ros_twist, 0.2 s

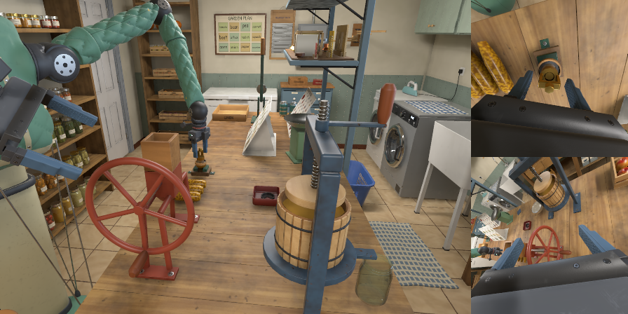R 783 -110 486, 42 69 -59, 58 -70 -41, 110. L 379 682 110, 0 0 -100, 1 100 0, 65. Base. Camera 1234 -358 650, -49 78 -39, 85 53 -1

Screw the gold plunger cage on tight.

right_twist: {linear: {x: -0.001, y: -0.004, z: 0.000}, angular: {x: 0.00, y: 0.00, z: 0.00}}
right_gripper: {position: 0.110}
left_twist: {linear: {x: -0.003, y: -0.002, z: 0.184}, angular: {x: 0.03, y: -0.02, z: 0.00}}
left_gripper: {position: 0.065}
cmd_vel: {linear: {x: 0.000, y: 0.000}, angular: {z: 0.00}}
